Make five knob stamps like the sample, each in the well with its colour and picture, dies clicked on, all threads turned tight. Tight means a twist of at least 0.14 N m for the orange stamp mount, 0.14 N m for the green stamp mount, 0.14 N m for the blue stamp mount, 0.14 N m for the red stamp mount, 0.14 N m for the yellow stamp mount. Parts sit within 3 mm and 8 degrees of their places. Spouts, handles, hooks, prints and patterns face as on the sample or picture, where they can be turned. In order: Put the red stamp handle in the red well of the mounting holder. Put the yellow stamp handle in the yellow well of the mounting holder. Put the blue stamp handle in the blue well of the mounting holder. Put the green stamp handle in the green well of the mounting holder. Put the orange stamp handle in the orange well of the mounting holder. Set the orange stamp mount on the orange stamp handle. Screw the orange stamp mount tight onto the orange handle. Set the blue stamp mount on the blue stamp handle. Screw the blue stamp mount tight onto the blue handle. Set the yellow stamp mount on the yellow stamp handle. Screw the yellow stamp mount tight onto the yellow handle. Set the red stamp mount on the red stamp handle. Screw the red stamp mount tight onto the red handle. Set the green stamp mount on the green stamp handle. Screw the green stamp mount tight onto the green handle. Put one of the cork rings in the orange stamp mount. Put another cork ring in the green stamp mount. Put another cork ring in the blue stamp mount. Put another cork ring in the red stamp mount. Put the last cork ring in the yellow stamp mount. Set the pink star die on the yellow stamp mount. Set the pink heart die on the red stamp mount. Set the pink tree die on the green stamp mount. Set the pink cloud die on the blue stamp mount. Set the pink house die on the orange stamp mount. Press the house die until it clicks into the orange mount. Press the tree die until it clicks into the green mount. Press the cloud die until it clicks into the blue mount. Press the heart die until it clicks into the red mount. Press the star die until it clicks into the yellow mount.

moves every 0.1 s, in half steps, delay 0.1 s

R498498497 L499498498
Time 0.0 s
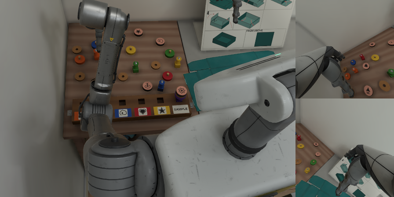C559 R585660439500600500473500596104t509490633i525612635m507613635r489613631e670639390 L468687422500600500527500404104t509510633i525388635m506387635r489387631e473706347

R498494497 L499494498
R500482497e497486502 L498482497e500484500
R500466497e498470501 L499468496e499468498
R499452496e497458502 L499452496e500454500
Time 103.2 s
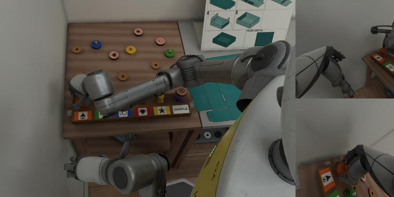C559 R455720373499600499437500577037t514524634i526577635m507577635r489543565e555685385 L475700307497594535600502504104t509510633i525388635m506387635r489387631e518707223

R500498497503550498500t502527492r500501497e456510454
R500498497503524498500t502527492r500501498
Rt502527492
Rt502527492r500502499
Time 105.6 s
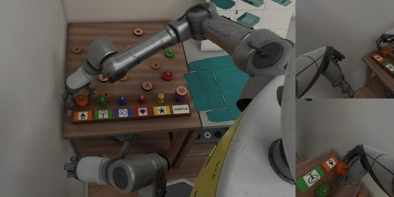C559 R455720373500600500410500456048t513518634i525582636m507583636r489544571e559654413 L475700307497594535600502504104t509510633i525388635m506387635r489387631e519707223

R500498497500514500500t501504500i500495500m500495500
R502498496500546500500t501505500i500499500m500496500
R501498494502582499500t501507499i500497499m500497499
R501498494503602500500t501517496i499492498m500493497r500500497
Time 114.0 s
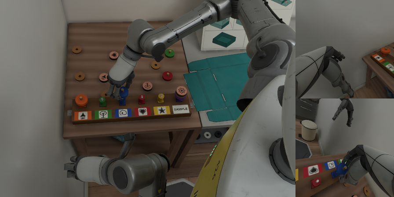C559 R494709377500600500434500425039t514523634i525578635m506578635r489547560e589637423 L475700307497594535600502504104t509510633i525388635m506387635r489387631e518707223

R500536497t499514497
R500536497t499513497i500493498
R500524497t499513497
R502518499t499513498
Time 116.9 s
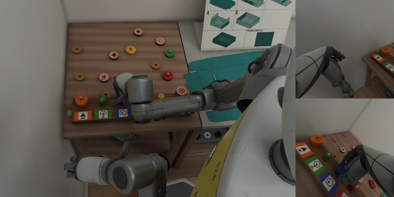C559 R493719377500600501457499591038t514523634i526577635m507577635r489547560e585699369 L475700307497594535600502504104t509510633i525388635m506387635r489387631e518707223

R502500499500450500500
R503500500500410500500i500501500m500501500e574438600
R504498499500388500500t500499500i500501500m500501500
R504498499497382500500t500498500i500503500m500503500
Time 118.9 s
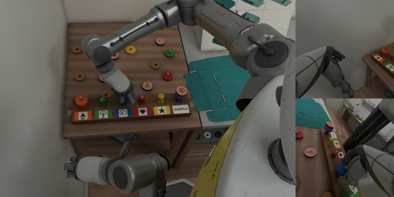C559 R493719377499600499584500446048t513519634i526583635m507583635r489543571e549640416 L475700307497594535600502504104t509510633i525388635m506387635r489387631e518707223

R499498496503420498500e440472482
R500496497502464499500
hold
hold
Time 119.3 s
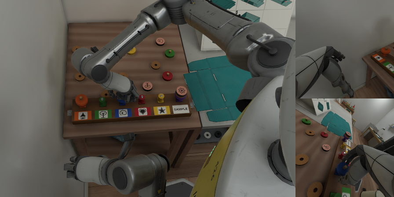C559 R493719377500600500599500488048t513519634i526583635m507583635r489543571e537636413 L475700306497594535600502504104t509510633i525388635m506387635r489387631e518707223

hold
hold
R499498498500502500500t500502500i499498500m500498500
R502498499500504500500t501504500i499495500m500495500
R502498499501506502500t501504500
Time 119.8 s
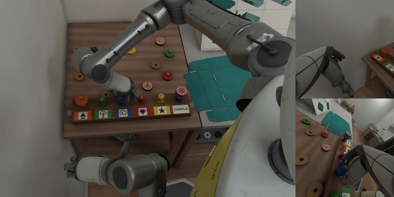C559 R493719377500600500599500487046t514520634i526582635m507582635r489543571e537636413 L475700307497594535600502504104t509510633i525388635m506387635r489387631e518707223

R502498499501514502500t501504500i500496500m500495500
R502498499500550500500t500502500i500499500m500499500
R502498499500588500500t501510499i500496500m500496499r500500498
R502500499500608500500t501518496i499492498m500492497r500500497e561502526
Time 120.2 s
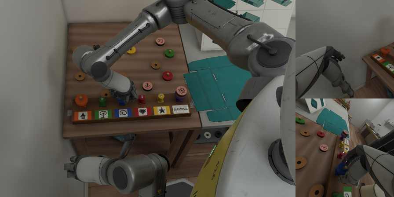C559 R493719377500600500596500472041t514521634i525579635m507579635r489543571e540636414 L475700307497594535600502504104t509510633i525388635m506387635r489387631e518707223

R503498500500612500500t501521495i499490498m499490497r500500497
R504498499498612501500t502521495i499489498m499488497r500500497
R503498498498614501500t501521495r500500497e594494528
R503498498498614501500t501521495r500500497
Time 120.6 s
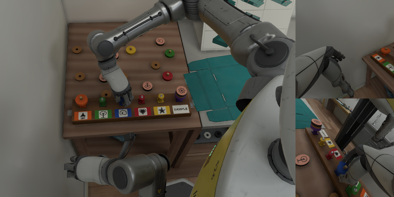C559 R493719377500600501549500413038t514524634i526578635m506578635r489543567e554637419 L475700307497594535600502504104t509510633i525388635m506387635r489387631e518707223

R503498498498614501500t501521495m500489497r500501497
R503500498500612503500t501521495r500501497
R504500499500610503500t501521495r500501497
R503500498500604503500t501521495e593520495
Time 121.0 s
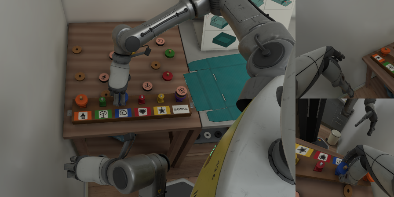C559 R493719377501600501471501404038t514524634i526577635m507578635r489544563e574634423 L475700307497594535600502504104t509510633i525388635m506387635r489387631e518707223

R503500495500602503500t501521495r500501498e597564477
R502500493500604503500t501521495
R502500493500610503500t501521495r500502499
R501500494502614503500t501521495e567652411
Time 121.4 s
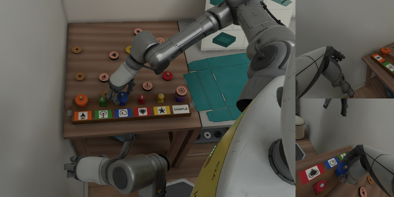C559 R493719377501600499410501457038t514524634i526577635m507578635r489546561e597651416 L475700307497594535600502504104t509510633i525388635m506387635r489387631e518707223

R500498497502614503500t501521495
R500498497502614503500t501521495
R499500496503614500500t501521495
R499500496503616500500t501521495
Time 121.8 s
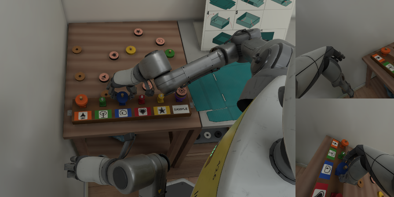C559 R493719377500600499406500535038t514524634i526577635m507578635r489547560e599680395 L475700307497594535600502504104t509510633i525388635m506387635r489387631e518707223

R499498496503614500500t501521495e421602381
R501498494504590499500t501521495
R499498496503558498500t501521495
R500498497502530499500t501521495
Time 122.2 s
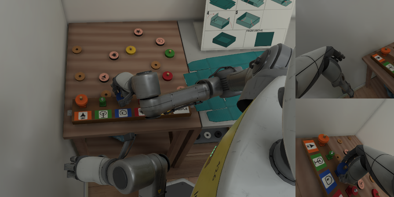C559 R493719377499600499447500584038t514524634i526577635m507578635r489547560e589694378 L475700307497594535600502504104t509510633i525388635m506387635r489387631e518707223

R502498499502512499500t501521495
Rt501521495
Rt501521495
R500498497t501519496i498491498m500490497
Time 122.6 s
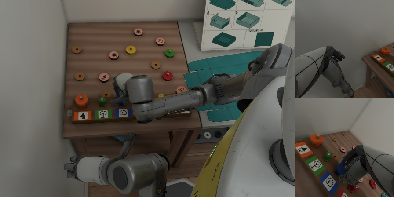C559 R493719377500600500458500591038t514524634i526577635m507578635r489547560e585696374 L475700307497594535600502504104t509510633i525388635m506387635r489387631e518707223

R500498497500498500500t500509499i499496499m500496499
R500498497500494500500t500499500i501500500m500500501
R502498499500462500500i501501500m500501500e532474544
R502498499500420500500i500501500
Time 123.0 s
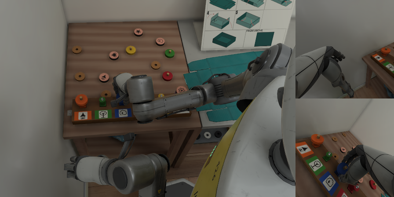C559 R493719377500600500456500590040t514522634i526578635m507578636r489547560e585696375 L475700307497594535600502504104t509510633i525388635m506387635r489387631e518707223

R504498499500392500500t500500499i500501500m500501499e581410615
R504498499498384501500t500499500i500502500m500502500
R504498499498384501500t499496500i500504500m500504500
R503498498498384501500
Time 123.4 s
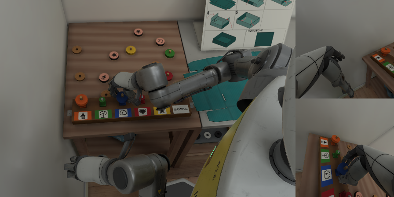C559 R493719377501600501410500544043t514521634i526579635m507580635r489547560e598680395 L475700307497594535600502504104t509510633i525388635m506387635r489387631e518707223

R502496496497382500500t500498500r500498504
R502496499496384501500r500499505
R501494504496388501500r500499506
R501494507497396500500r500499506
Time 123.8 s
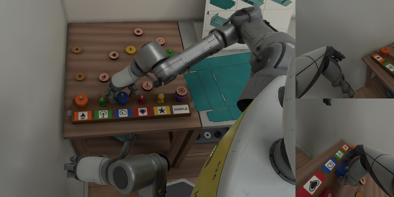C559 R494720376500600501411501454049t513518634i526583635m507584636r489545564e592644420 L475700307497594535600502504104t509510633i525388635m506387635r489387631e518707223

R499494506497398500500
R500494500499394498500r500498504
R499492496497390500500r500499502
R499494496498386497500
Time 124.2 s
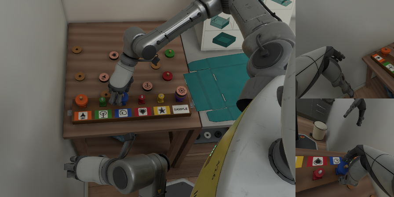C559 R494720378499600502466501406049t513518634i526583635m507584636r489544570e573633424 L475700307497594535600502504104t509510633i525388635m506387635r489387631e518707223

R499494496498384497500
R499496496500382497500
R499496496500382497500
R498496497500382497500e400502467
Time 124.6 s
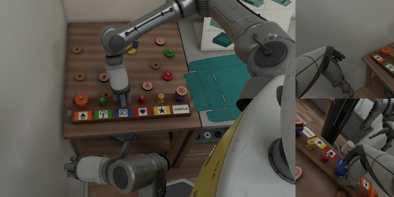C559 R493719378499600500546500411049t513518634i526583635m507584636r489543571e553636419 L475700307497594535600502504104t509510633i525388635m506387635r489387631e518707223

R498498497503384498500
R498498497503382498500
R499498496503400498500
R500496497502442499500
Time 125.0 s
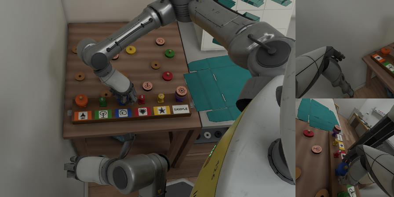C559 R493719377500600499596500473049t513518634i526583635m507584636r489543571e538636413 L475700307497594535600502504104t509510633i525388635m506387635r489387631e519707223

hold
R502498499
hold
Rt500503500i500497500m500497500
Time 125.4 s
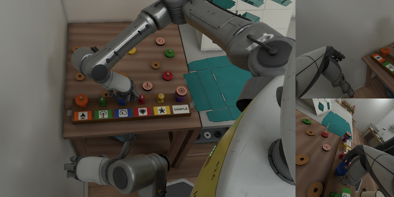C559 R493719377500600500599500488049t513518634i526583635m507584636r489543571e537636413 L475700307497594535600502504104t509510633i525388635m506387635r489387631e519707223

R500498497502504499500t501505500i500495500m500495500
R502498496500506500500i500495500m500495500
R502498499500508500500t501504500i500495500m500495500
R502498499500522500500t500501500i499499500m500499500
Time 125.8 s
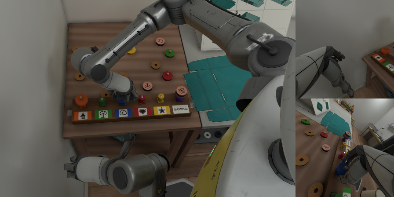C559 R493719377500600500599500486041t514521634i526578636m507580636r489543571e538636413 L475700307497594535600502504104t509510633i525388635m506387635r489387631e518707223

R502498499501560502500t501510498i499496499m500495498r500500499e526498513
R502498499501594502500t501518496i499492498m500492497r500500497
R503498500500610500500t502521495i499490497m500490496
R503498500498614501500t501521496i499488498m500489497r500500497
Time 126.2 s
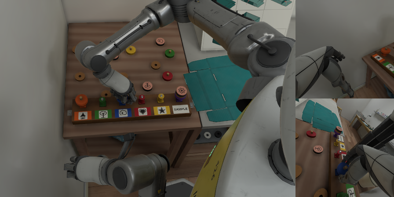C559 R493719377500600501587500450039t514523634i526578635m507579635r489543570e543636415 L475700307497594535600502504104t509510633i525388635m506387635r489387631e519707223

R502498499498614501500t501520495i498489498r500500497e588494530
R503498498498612501500t501520495r500500497
R503498498498614501500t501520495r500500497
R502498499500612503500t501520495r500501497
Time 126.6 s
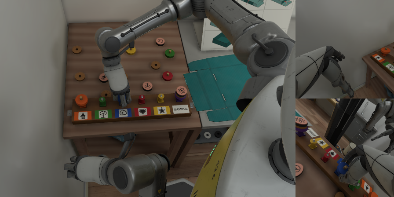C559 R493719377501600501524500403037t514524634i526577635m507578635r489543566e560635421 L475700307497594535600502504104t509510633i525388635m506387635r489387631e519707223

R503498500500610503500t501520495r500501497
R504498499500608503500t501520495
R503498495500602503500t501520495r500501498e593528492
R502498493500598503500t501520495
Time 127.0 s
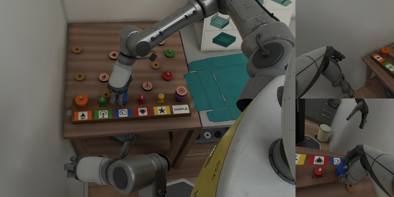C559 R493719378501600500448501414038t514524634i526577635m507578635r489544562e579633424 L475700307497594535600502504104t509510633i525388635m506387635r489387631e518707223

R502498493501602502500t501520495r499501499e595610453
R502498493502608503500t501520495r499502499
R502498496502614503500t501520495
R500498497502616503500t501520495
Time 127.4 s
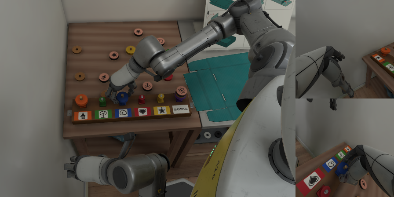C559 R494719377501600499402501479037t514524634i526577635m507578635r489546560e600660411 L475700307497594535600502504104t509510633i525388635m506387635r489387631e518707223

R499498498504616502500t501520495
R499498498504614502500t501520495
R499498496503614500500t501520495
R499498496503610500500t501520495e419596385
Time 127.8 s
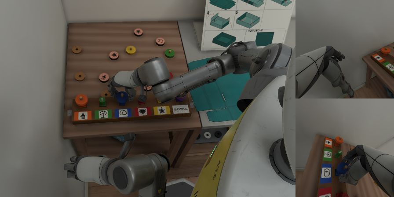C559 R493719377499600499412500548037t514524634i526577635m507578635r488547560e599681394 L475700307497594535600502504104t509510633i525388635m506387635r489387631e518707223

R501498494503584498500t501520495
R501498494503552498500t500520495
R502498496503524498500t500520495
Rt500520495
